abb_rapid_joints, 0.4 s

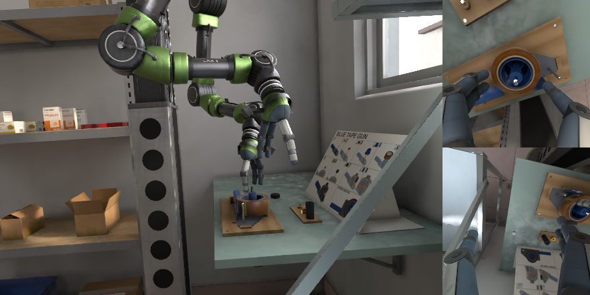R joints -10 -42 130 -40 -85 -93, 216 -269 242, 0 0 -100, -26 96 0, 126, tips 0 -75 146, 12 74 147, -12 74 147. L joints -55 -19 97 39 -65 102, 183 -33 118, 1 1 -100, -50 -87 -1, 90, tips 0 54 145, 12 -52 146, -12 -53 147. Torso joints 838. Base. Camera 53 -958 338, 4 99 -10, 100 -4 -6
T_ROB_R: MoveAbsJ [-9.7,-41.8,129.8,-40.0,-84.8,-93.0], vmax, fine, tool0;
T_ROB_R: g_MoveTo 126.1;
T_ROB_R: Set_thumb [0.0,-74.9,145.6];
T_ROB_R: Set_index [11.5,73.6,146.7];
T_ROB_R: Set_middle [-11.5,73.6,146.7];
T_ROB_L: MoveAbsJ [-54.9,-19.3,96.7,39.5,-64.5,101.6], vmax, fine, tool0;
T_ROB_L: g_MoveTo 89.8;
T_ROB_L: Set_thumb [0.0,54.0,145.2];
T_ROB_L: Set_index [11.5,-52.4,146.4];
T_ROB_L: Set_middle [-11.5,-53.5,146.6];
Set_torso [837.7];
Set_base [0.0,0.0,0.0];

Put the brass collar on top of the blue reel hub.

T_ROB_R: MoveAbsJ [-9.6,-41.8,129.8,-40.0,-84.8,-93.1], vmax, fine, tool0;
T_ROB_L: MoveAbsJ [-48.0,-14.9,94.8,40.1,-74.7,92.8], vmax, fine, tool0;
T_ROB_L: g_MoveTo 52.6;
T_ROB_L: Set_thumb [0.0,33.8,145.2];
T_ROB_L: Set_index [11.5,-32.4,146.4];
T_ROB_L: Set_middle [-11.5,-34.0,146.6];
Set_base [0.2,0.2,0.0];
